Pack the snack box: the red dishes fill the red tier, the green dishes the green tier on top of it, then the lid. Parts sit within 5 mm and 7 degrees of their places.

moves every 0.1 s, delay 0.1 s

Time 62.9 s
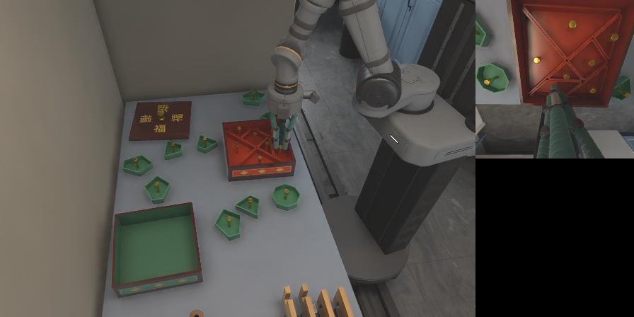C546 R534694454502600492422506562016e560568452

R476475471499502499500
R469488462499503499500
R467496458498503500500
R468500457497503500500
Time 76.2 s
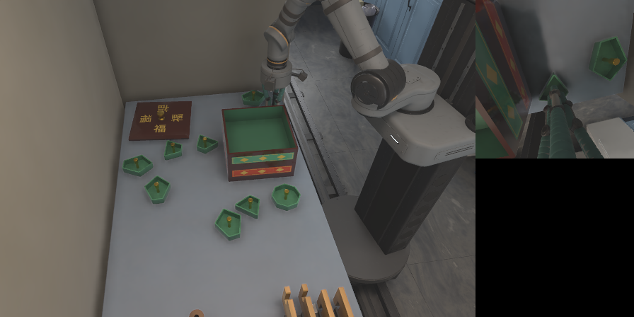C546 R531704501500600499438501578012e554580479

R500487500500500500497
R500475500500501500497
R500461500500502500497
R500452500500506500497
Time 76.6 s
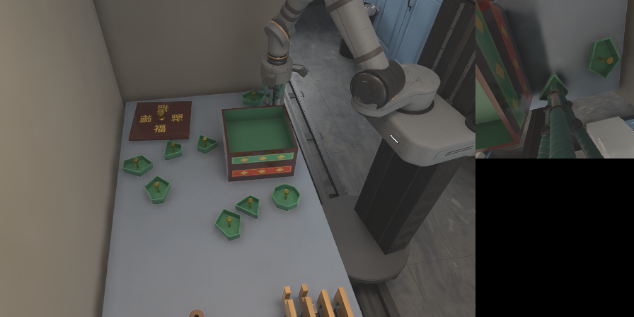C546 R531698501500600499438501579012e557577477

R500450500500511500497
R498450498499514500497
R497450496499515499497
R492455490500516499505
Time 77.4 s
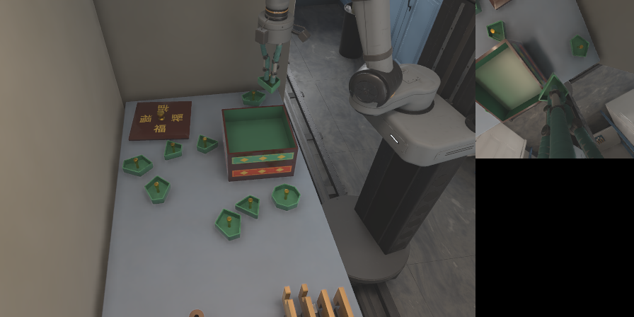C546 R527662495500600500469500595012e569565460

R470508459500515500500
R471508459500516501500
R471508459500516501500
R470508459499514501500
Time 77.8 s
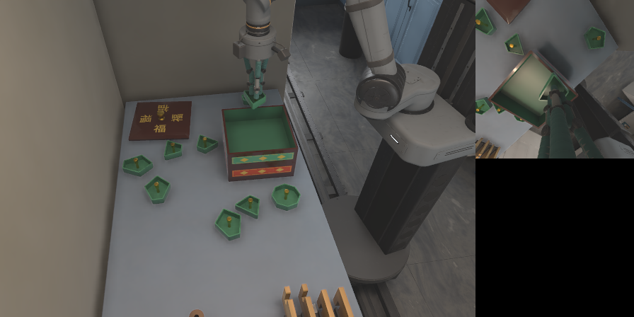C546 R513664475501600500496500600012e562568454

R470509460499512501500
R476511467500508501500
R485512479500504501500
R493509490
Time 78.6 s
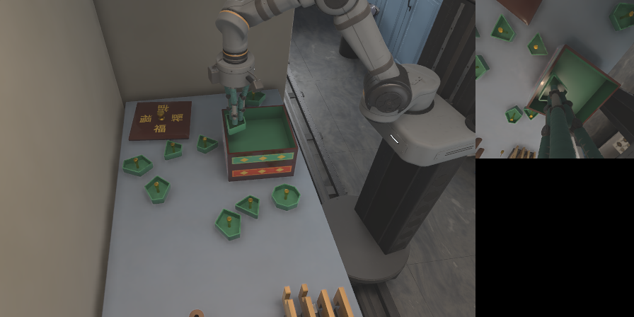C546 R499671455501600499515501599012e552574446

R500503501500502500500
R500508501500504500500
R500515500
R500520500
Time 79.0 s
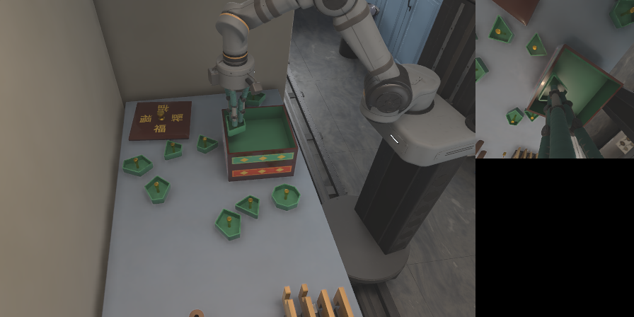C546 R499673455501600499518501598012e552574446

R500521500e496510498
R501520500
R500517500
R498514500
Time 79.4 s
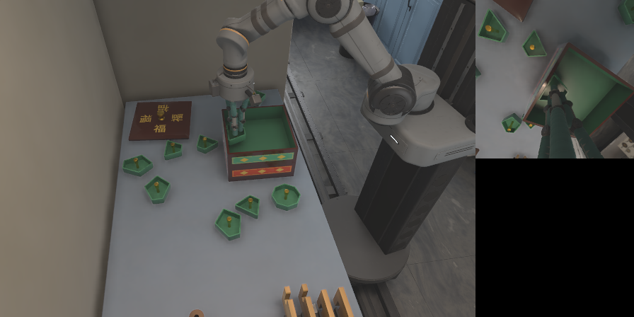C546 R499682455501600499518500598012e549579446

R499511500
R500506500
R500502500
R500501500
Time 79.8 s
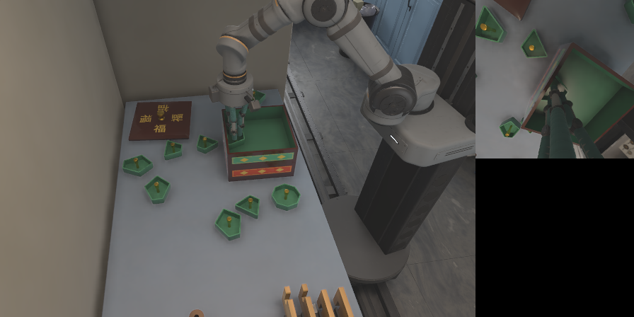C546 R499686455501600499518501598012e547581446

hold
hold
R500501500500500500510
R500501500500500500504
R500497500
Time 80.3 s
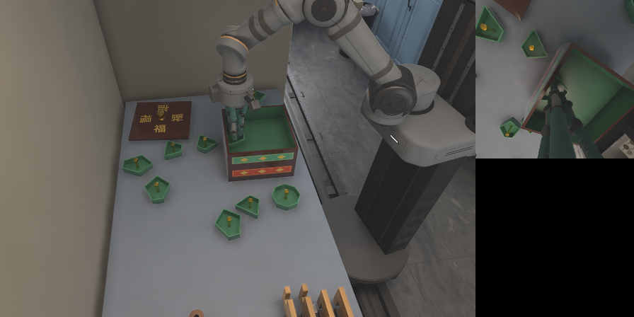C546 R499686455501600499518500598013e547581446

R500488500
R499475501
R496462502
R486463506500501500500
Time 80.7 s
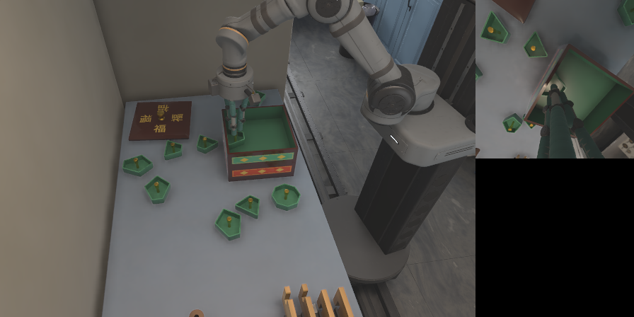C546 R499679456500600499518500598016e549578446

R471474513
R461491518500501499512
R458507519500502500500
R463522517
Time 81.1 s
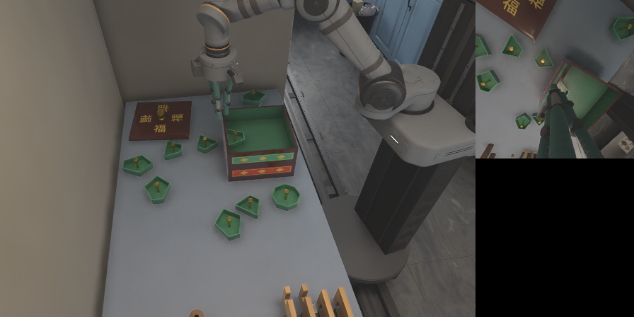C546 R486670461501600500520500598019e543579451

R471534513499501501500
R479543509499501501500
R487547506500502501500
R494541502
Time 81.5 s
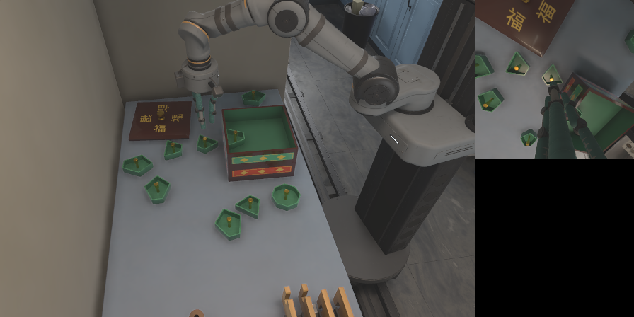C546 R475685466502600499522501598028e530592457

R498530500
R500518500
hold
hold
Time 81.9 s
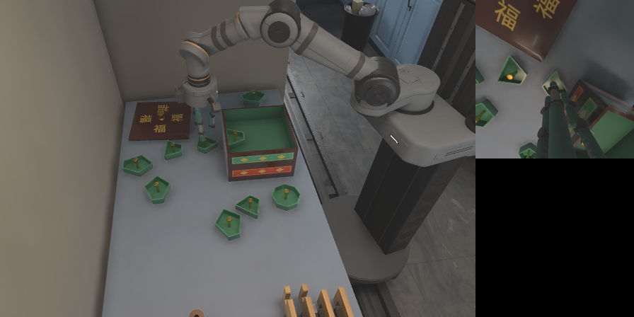C546 R474697467501600499523501597028e526599457

R500500500
hold
R500504500
R500510500
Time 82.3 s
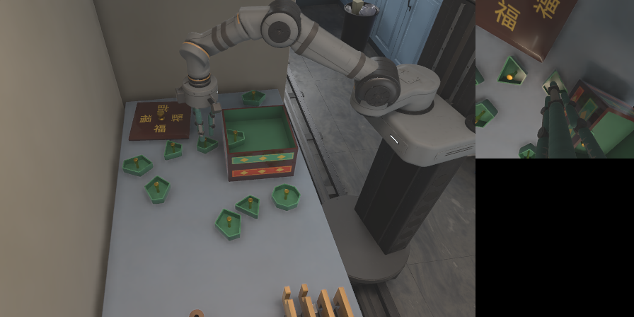C546 R474697467500600499523501597028e527599457

R500515500
R499517500
R500513499500500500481
R500506500
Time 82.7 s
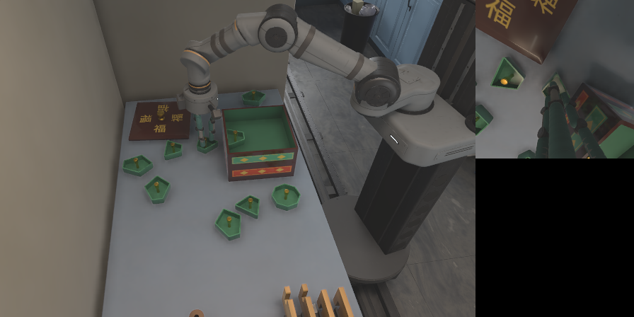C546 R474703467501600499523501597028e525602457

R500502500
hold
hold
hold
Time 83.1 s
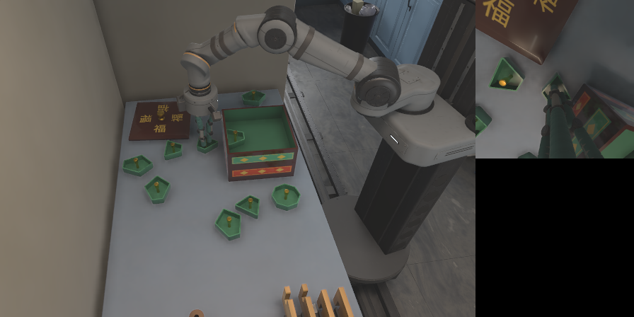C546 R474704467501600499523501597012e525603457

R500500500500500500497
R500500500500500500497
R500500500500500500497
R500500500500500500505
R500498500
R500490500
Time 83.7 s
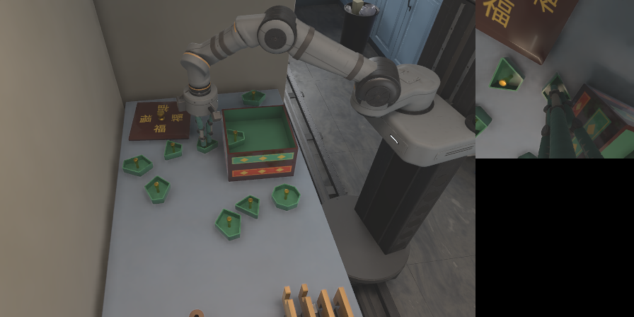C546 R474704467501600499523501597012e525603457

R500480500
R501465500500502500500
R500453500500505500500
R501448500500510499500
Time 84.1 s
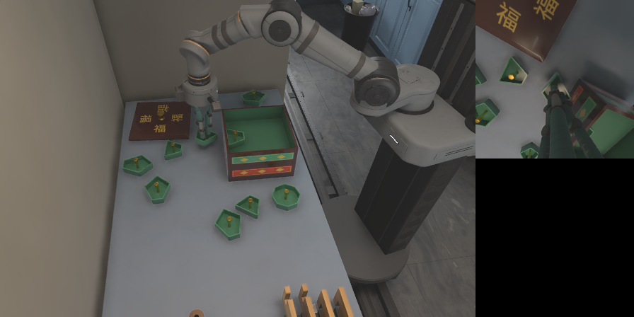C546 R473692466500600499525501597012e527598457

R502448500500515499500
R504448500500518500500
R509451499500518500500e513483497
R523463497500518499500
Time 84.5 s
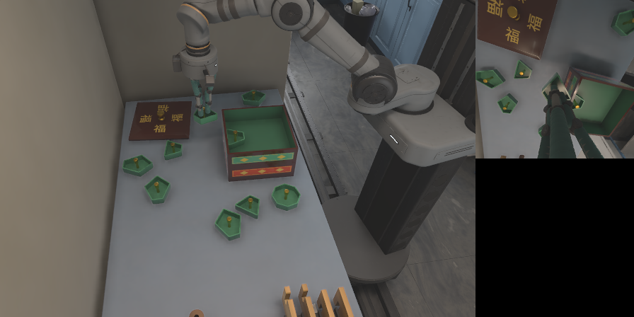C546 R475670466499600499546501589012e532588457

R536477495500518499500
R546492494500519499500
R551503493500519499500
R552508493500518499500
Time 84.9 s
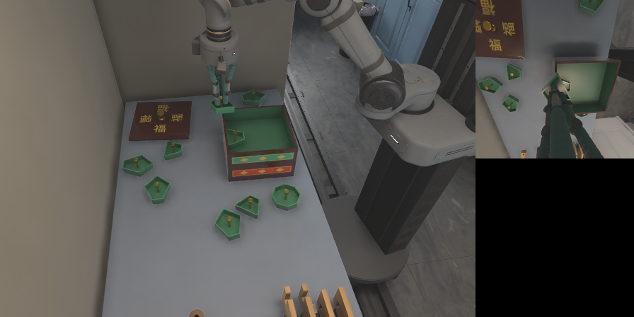C546 R491662465499600499569501572012e546578453

R552508493500518499500
R552508493500518498500
R552508493500518498500
R552509494500516499500
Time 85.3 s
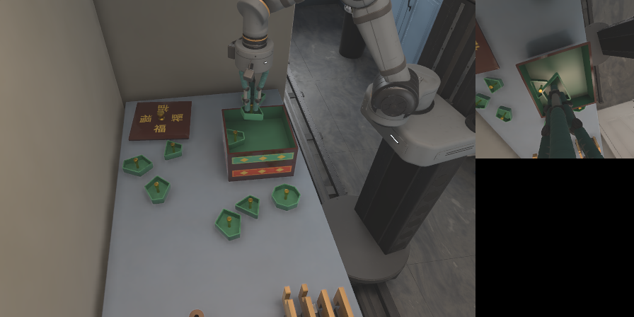C546 R514665462499600499586501551012e564570446

R549509494500513499500
R536511495501507499500
R521512497
R508509499500501498500
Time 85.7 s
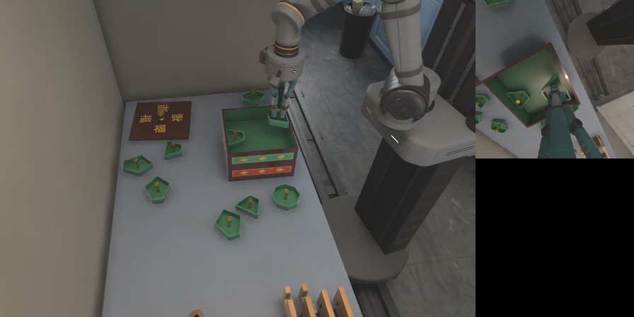C546 R532669459499600499593501537012e579565441

R502503500
hold
hold
R500503500500499501500
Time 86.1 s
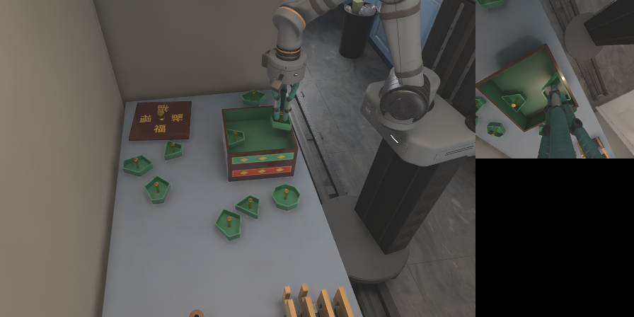C546 R533671459500600499593500536012e579565441

R499507500
R499514500
R500520500
R500521500
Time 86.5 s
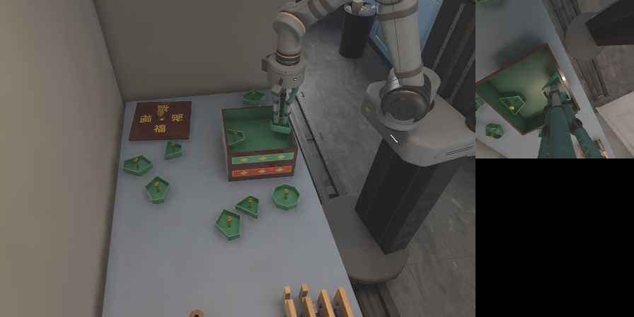C546 R533676459500600499593500537012e577566442

R500520500
R501518500500500500500
R501514500
R501510500
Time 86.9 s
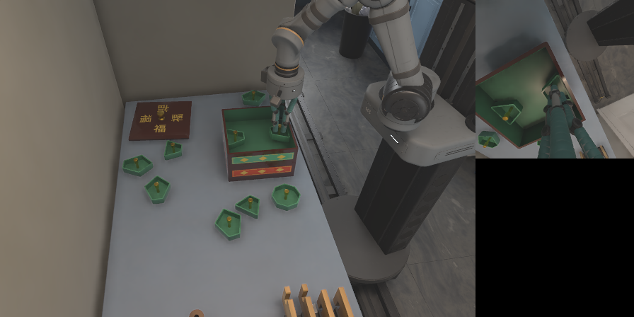C546 R533684460500600499593500537012e573569444

R501506500
hold
hold
hold
R500501500500500500510
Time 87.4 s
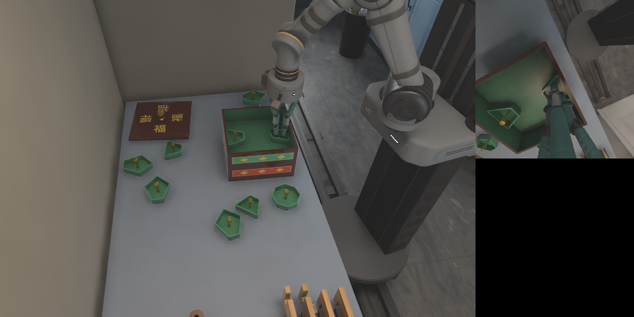C546 R533686460500600499593500537012e571570444

R500501500500500500504
R500500500
hold
R500495500
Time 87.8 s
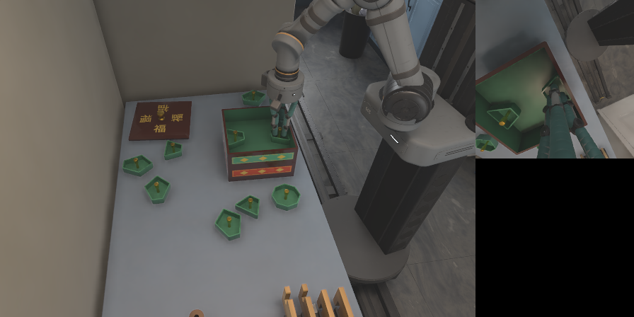C546 R533687460500600499593500537016e571570444

R500487500
R500476497
R500465492
R501466481500499500512
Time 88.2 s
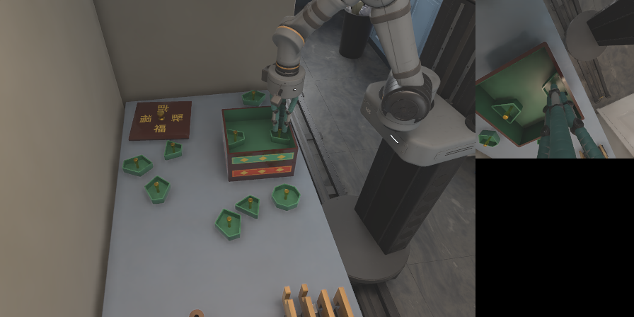C546 R533681459500600499593501537016e575568443

R502478465
R503493453500499499500
R503503450
R503510451
